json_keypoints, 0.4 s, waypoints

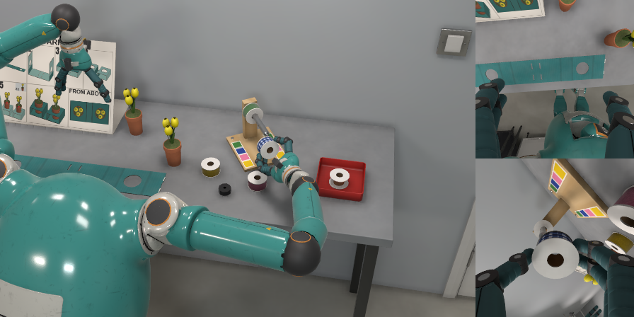R 514 -355 125, 76 62 -18, -55 47 -69, 50, tips 0 -34 145, 12 32 147, -12 33 146. L 408 163 289, 0 0 -100, 0 -100 0, 126, tips 0 75 145, 12 -74 147, -12 -74 147. Base. Camera -768 -719 1272, 70 25 -66, 32 -95 -2
{"right": {"points": [423.2, -430.2, 146.8, 533.4, -371.4, 148.9, 495.0, -339.0, 100.8], "thumb": [0.0, -34.0, 145.1], "index": [11.5, 32.0, 146.6], "middle": [-11.5, 33.1, 146.4]}, "left": {"points": [407.5, 163.4, 409.4, 407.6, 90.3, 289.4, 407.6, 236.4, 289.3], "thumb": [0.0, 75.1, 145.4], "index": [11.5, -74.1, 146.5], "middle": [-11.5, -74.1, 146.5]}, "base": [0.0, 0.0, 0.000]}

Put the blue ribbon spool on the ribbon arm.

{"right": {"points": [446.5, -434.6, 124.6, 551.4, -373.5, 144.2, 526.9, -343.4, 105.5], "thumb": [0.0, -18.4, 141.5], "index": [11.5, 21.0, 143.9], "middle": [-11.5, 20.6, 144.3]}, "left": {"points": [407.9, 163.4, 409.0, 407.9, 90.3, 289.0, 407.9, 236.4, 289.0]}, "base": [0.0, -0.1, 0.000]}
